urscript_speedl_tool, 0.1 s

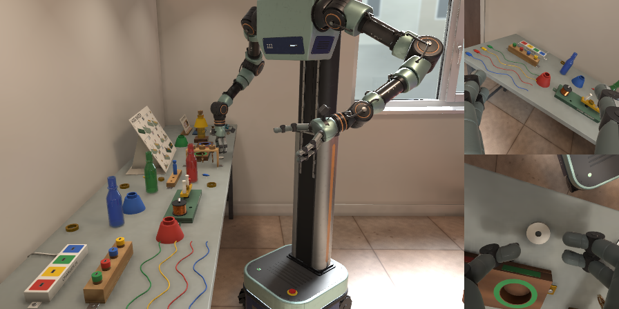R -72 541 1881, 0 100 0, 28 0 -96, 45, tips 0 -32 130, 12 30 130, -12 30 130. L 164 276 1052, -93 29 -24, -33 -32 89, 126, tips 0 75 145, 12 -74 147, -12 -74 147. Base. Camera 577, -1 28 96, 100 2 0

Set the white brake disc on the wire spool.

speedl(in_tool([0.003, -0.015, 0.067, 0.00, 0.00, 0.00]), a=5) # right
rq_move(164) # right
set_thumb([0.000, 0.000, 0.000]) # right
set_index([0.000, 0.000, 0.000]) # right
set_middle([0.000, 0.000, 0.000]) # right
speedl(in_tool([0.000, 0.000, 0.000, 0.00, 0.00, 0.00]), a=5) # left
rq_move(0) # left
set_thumb([0.000, 0.000, 0.000]) # left
set_index([0.000, 0.000, 0.000]) # left
set_middle([0.000, 0.000, 0.000]) # left
set_base([0.000, 0.000, 0.00])
